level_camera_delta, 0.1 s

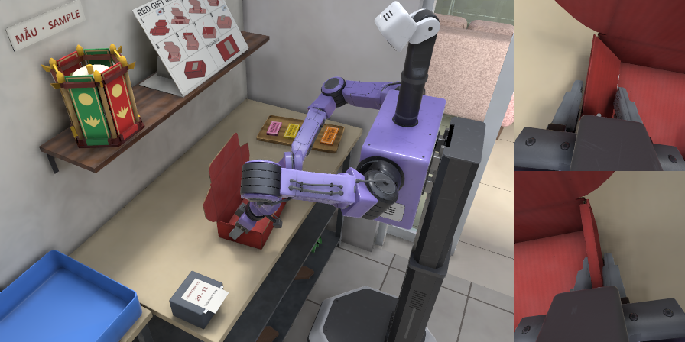R -18 1118 1255, -52 82 23, 39 -2 92, 14. L -104 1100 1045, -49 84 22, 39 -1 92, 45. Base. Camera 1947, -2 63 78, 100 3 0

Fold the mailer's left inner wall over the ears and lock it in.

R498507500502500501498 L492511494501499507499 B500500500
